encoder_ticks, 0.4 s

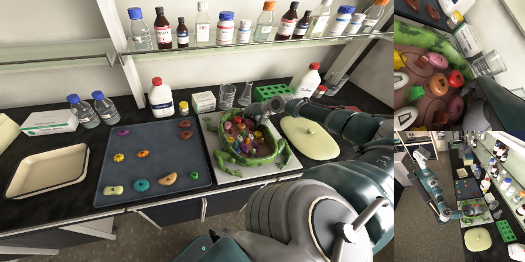R joints 107 107 -127 90 93 -31 -31, 375 -606 37, 2 -20 -98, 99 12 0, 41, tips 15 9 124, 15 86 125, 6 44 65, -10 42 58, -21 41 52. Torso joints 684. Base. Head -38 49. Camera 112 -54 601, 51 -40 -76, -61 -79 0
3265,3263,604,3068,3101,1691,1701,41,15,9,124,15,86,125,6,44,65,-10,42,58,-21,41,52,684,0,0,2048,1616,2610

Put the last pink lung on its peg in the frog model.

3290,3275,602,3073,3087,1668,1703,45,15,6,124,15,88,125,6,44,65,-10,41,58,-21,41,53,685,0,0,2048,1618,2610
